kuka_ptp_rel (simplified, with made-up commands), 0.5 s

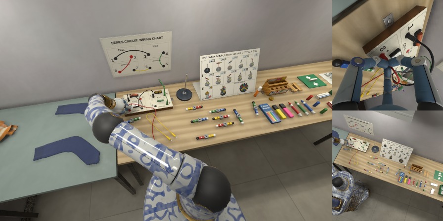R joints -51 76 -36 57 -3 54 101, 643 220 56, 34 -50 -80, 39 -70 60, 2, tips 0 -7 129, 9 5 132, -9 5 132. Torso joints 577. Base. Head -14 53. Camera 12 133 813, 58 -15 -80, -24 -97 0

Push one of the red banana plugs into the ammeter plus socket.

PTP_REL {A1 -0.20, A2 -0.80, A3 -0.10, A4 0.48, A5 -0.08, A6 0.25, A7 -0.25}
GRIP(0.0)
